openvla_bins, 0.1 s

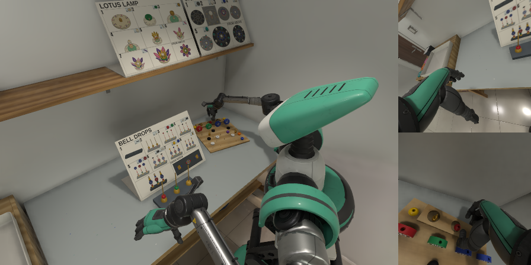R 79 -97 1619, -1 82 57, -33 -55 77, 18, tips 16 24 106, 17 70 108, 6 44 74, -10 40 65, -22 39 59. L -113 307 707, 0 83 56, 95 17 -26, 96, tips 15 12 123, 21 -106 124, 4 -106 125, -13 -107 122, -28 -104 102. Base. Camera 883, 0 -83 -56

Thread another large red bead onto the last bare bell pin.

128 129 129 128 128 128 47 128 128 128 128 128 128 128 128 128 128 128 128 128 128 128 128 128 128 128 128 128 255 128 128 128 128 128 128 128 128 128 128 128 128 128 128 128 128 128 128
